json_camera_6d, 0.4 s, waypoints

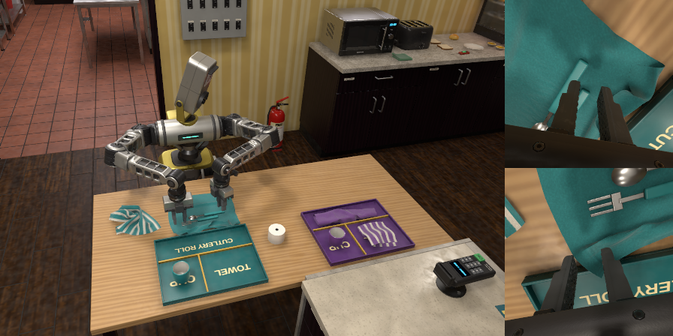R -293 211 1589, -4 82 58, 95 -14 26, 28. L -131 163 1687, -4 81 59, 60 49 -63, 21. Base. Camera 1178, 4 -81 -58
{"right": {"position": [-0.293, 0.211, 1.589], "rotation": [-0.299, -0.560, 0.772, 0.953, -0.145, 0.264], "gripper": 0.028}, "left": {"position": [-0.131, 0.163, 1.687], "rotation": [0.800, -0.326, 0.503, 0.598, 0.494, -0.632], "gripper": 0.021}, "base": [0.000, 0.000, 0.000]}

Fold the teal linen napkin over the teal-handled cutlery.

{"right": {"position": [-0.288, 0.210, 1.594], "rotation": [-0.299, -0.562, 0.772, 0.954, -0.144, 0.264], "gripper": 0.028}, "left": {"position": [-0.120, 0.165, 1.666], "rotation": [0.458, -0.510, 0.728, 0.888, 0.297, -0.350], "gripper": 0.024}, "base": [0.000, 0.000, 0.000]}
